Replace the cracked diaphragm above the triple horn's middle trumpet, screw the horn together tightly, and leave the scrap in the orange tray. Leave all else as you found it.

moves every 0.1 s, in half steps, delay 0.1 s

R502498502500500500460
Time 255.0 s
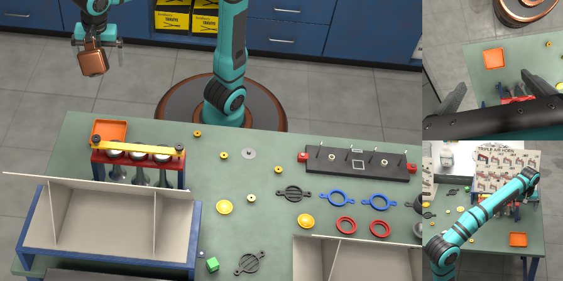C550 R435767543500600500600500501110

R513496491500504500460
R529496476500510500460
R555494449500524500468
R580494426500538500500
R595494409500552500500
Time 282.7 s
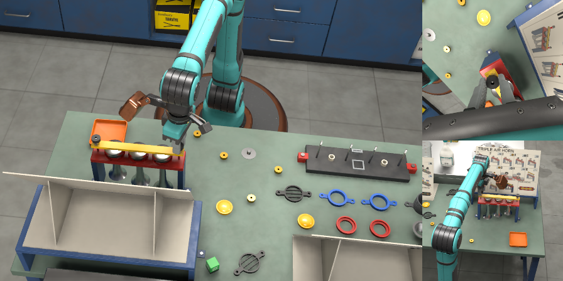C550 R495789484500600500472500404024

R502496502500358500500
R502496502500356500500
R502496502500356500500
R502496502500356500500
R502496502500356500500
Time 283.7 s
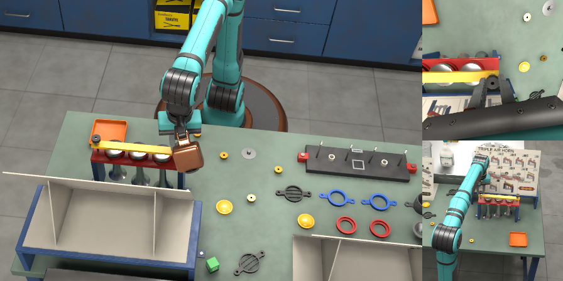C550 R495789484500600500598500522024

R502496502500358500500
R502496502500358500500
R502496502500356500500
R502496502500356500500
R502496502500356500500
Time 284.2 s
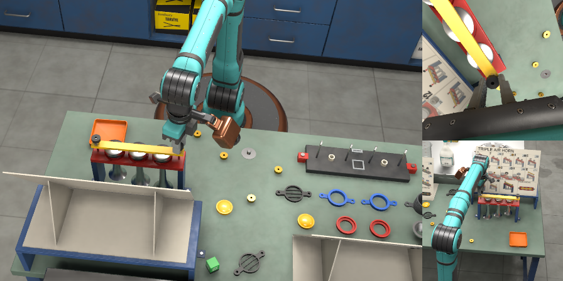C550 R495788484500600500531500595024

R502496502500356500500
R502496502500358500500
R502496502502360500500
R502496502502392500500
R502496502500436500510
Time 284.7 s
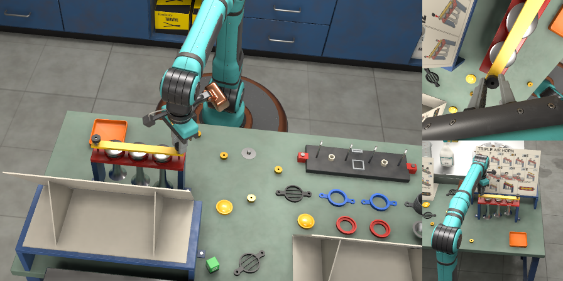C550 R495788484500600500434500575024

R502498502500476500509
hold
hold
hold
hold
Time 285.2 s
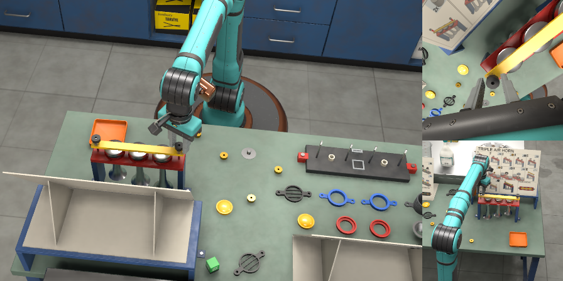C550 R495788484500600500416500554033

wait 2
R502496502500546500500
R502496502500592500500
R502496502500630500500
R500498502500642500500
R500498502500644500500
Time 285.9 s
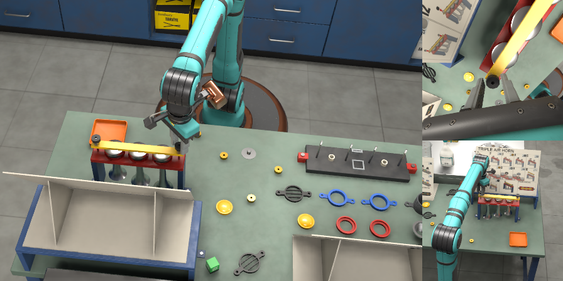C550 R495788484500600500443500582033

R500498502500644500500
R502498502498644500500
R502498502498644500500
R502496504498644500500
R502496504498642500500
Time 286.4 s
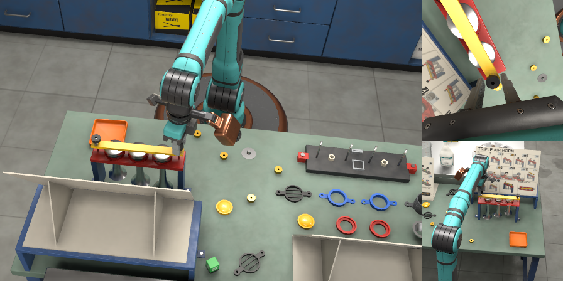C550 R495788484500600500542500591033

R502496502500642500500
R502498502500642502500
R502498502500644502500
R502498502500644502500
R502496502498644502500
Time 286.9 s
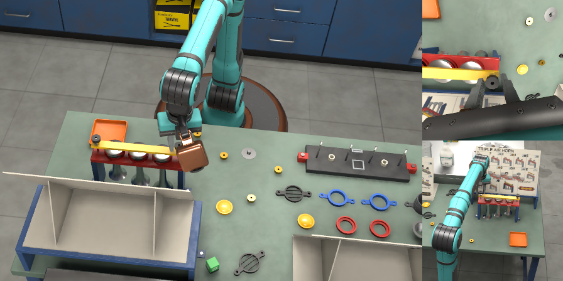C550 R495788484500600501600500510033

R500498502498644500500
R500498502500644500500
R500498502500644500500
R502498502500642502500
R502498502500642502500
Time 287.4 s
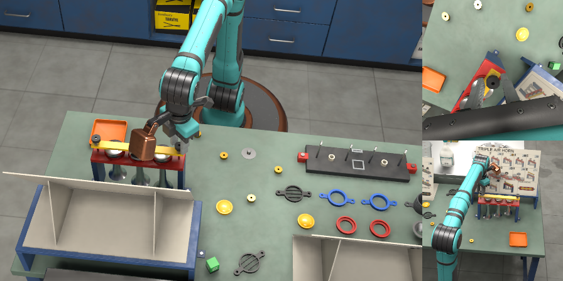C550 R495788484501600500559500419033

R502496502500642502500
R502496502500644500500
R502498500502644500500
R502498502502644500500
R502498502502644500500
